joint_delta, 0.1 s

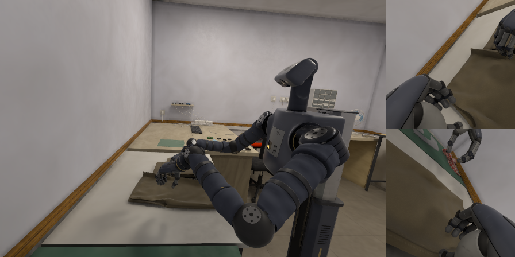R joints 26 42 -27 91 84 -55 -59, 573 -212 48, 30 18 -94, 36 89 28, 29, tips 15 25 124, 21 69 125, 4 69 126, -12 70 121, -28 71 110. L joints 55 33 -61 106 41 -62 38, 570 37 127, 11 -16 -98, -87 47 -17, 32, tips 15 -23 124, 21 -70 125, 4 -70 125, -12 -70 122, -28 -72 109. Torso joints 690. Base. Camera 452 770 532, 3 -98 -20, -100 -5 6

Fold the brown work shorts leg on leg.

R539496496496495475525501t500500500i500500500m500500500r500500500l500500500 L500500500500500500500499t500500500i500500500m500500500r500500500l500501500 B500500500
